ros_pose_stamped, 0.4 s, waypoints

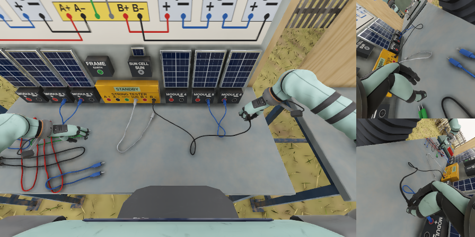R 415 -288 147, 13 -20 -97, 0 98 -20, 8, tips 13 27 105, 18 48 105, 3 48 105. L 350 404 91, 12 6 -99, -42 91 0, 26, tips 13 -20 105, 18 -58 105, 4 -59 105. Base. Head 0 54. Camera 72 -2 632, 57 0 -82, 0 -100 0
right_pose: {position: {x: 0.4152, y: -0.2884, z: 0.1468}, orientation: {x: -0.005, y: 0.993, z: -0.102, w: 0.064}}
right_gripper: {position: 0.0083}
right_thumb: {thumb_x: 0.0126, thumb_y: 0.0274, thumb_z: 0.1048}
right_index: {index_x: 0.0180, index_y: 0.0483, index_z: 0.1055}
right_middle: {middle_x: 0.0031, middle_y: 0.0483, middle_z: 0.1052}
left_pose: {position: {x: 0.3503, y: 0.4037, z: 0.0911}, orientation: {x: -0.217, y: 0.974, z: 0.017, w: 0.064}}
left_gripper: {position: 0.0261}
left_thumb: {thumb_x: 0.0130, thumb_y: -0.0200, thumb_z: 0.1048}
left_index: {index_x: 0.0183, index_y: -0.0585, index_z: 0.1048}
left_middle: {middle_x: 0.0038, middle_y: -0.0590, middle_z: 0.1054}
base: {forward: 0.0000, left: 0.0000, turn_left: 0.000}
head: {pan: -0.001, tilt: 0.944}

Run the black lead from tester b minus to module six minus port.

right_pose: {position: {x: 0.4259, y: -0.2861, z: 0.1390}, orientation: {x: -0.005, y: 0.993, z: -0.102, w: 0.064}}
right_gripper: {position: 0.0000}
right_thumb: {thumb_x: 0.0146, thumb_y: 0.0480, thumb_z: 0.0973}
right_index: {index_x: 0.0170, index_y: 0.0343, index_z: 0.0995}
right_middle: {middle_x: 0.0036, middle_y: 0.0421, middle_z: 0.1024}
left_pose: {position: {x: 0.3500, y: 0.4051, z: 0.0905}, orientation: {x: -0.217, y: 0.974, z: 0.017, w: 0.064}}
left_thumb: {thumb_x: 0.0135, thumb_y: -0.0207, thumb_z: 0.1048}
left_index: {index_x: 0.0183, index_y: -0.0585, index_z: 0.1047}
left_middle: {middle_x: 0.0038, middle_y: -0.0589, middle_z: 0.1054}
base: {forward: -0.0001, left: 0.0003, turn_left: 0.000}
